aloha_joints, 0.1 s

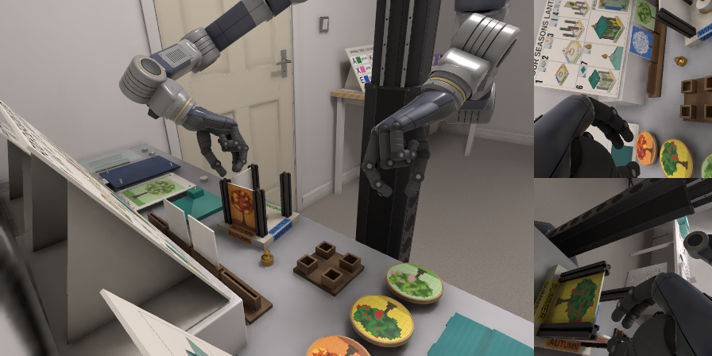R joints 37 61 -86 67 104 -98 -146, 426 -119 938, 6 42 -90, -98 20 3, 18, tips 15 31 124, 24 63 126, 6 63 125, -10 41 62, -21 40 56. L joints 1 -16 14 130 28 -73 -68, 382 222 978, 37 26 -89, -67 74 -6, 22, tips 15 -28 124, 23 -65 125, 6 -65 125, -10 -40 66, -21 -39 60. Torso joints 683. Base. Camera 814 391 1204, -63 -65 -42, -69 72 -6
[0.024, -0.279, 0.246, 2.271, 0.495, -1.277, -1.188, 0.23, 0.015, -0.028, 0.124, 0.023, -0.065, 0.125, 0.006, -0.065, 0.125, -0.010, -0.040, 0.066, -0.021, -0.039, 0.060, 0.645, 1.067, -1.493, 1.170, 1.820, -1.710, -2.540, 0.18, 0.015, 0.031, 0.124, 0.024, 0.063, 0.126, 0.006, 0.063, 0.125, -0.010, 0.041, 0.062, -0.021, 0.040, 0.056, 0.683, 0.000, 0.000, 0.000]

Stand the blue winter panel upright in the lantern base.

[-0.070, -0.224, 0.026, 2.215, 0.139, -1.174, -0.834, 0.23, 0.015, -0.029, 0.125, 0.023, -0.066, 0.125, 0.006, -0.066, 0.125, -0.010, -0.040, 0.067, -0.021, -0.039, 0.060, 0.850, 1.018, -1.486, 1.289, 1.802, -1.627, -2.384, 0.19, 0.015, 0.030, 0.124, 0.024, 0.063, 0.126, 0.006, 0.063, 0.126, -0.010, 0.041, 0.063, -0.021, 0.039, 0.057, 0.685, 0.000, 0.000, 0.000]
